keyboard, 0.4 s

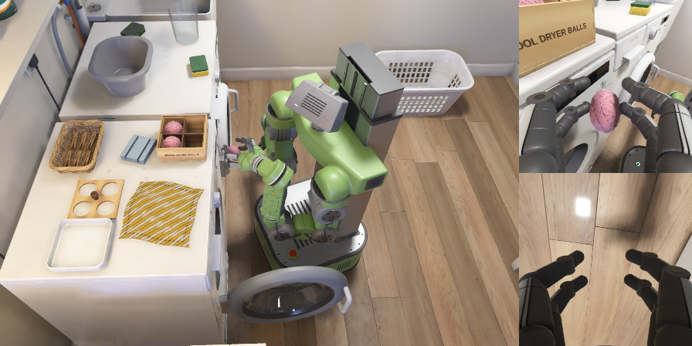R 56 1705 1443, -1 100 3, -98 0 -20, 50, tips 18 -33 146, 18 33 147, -18 33 147, -18 -33 146. L -88 1084 940, -58 35 73, 78 0 62, 38, tips 18 27 147, 18 -27 147, -18 -27 146, -18 26 147. Base. Camera 1914, 0 79 61, 100 0 0

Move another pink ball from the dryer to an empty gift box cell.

L> a2 r96 w5 e3 middle 0 -1 -1
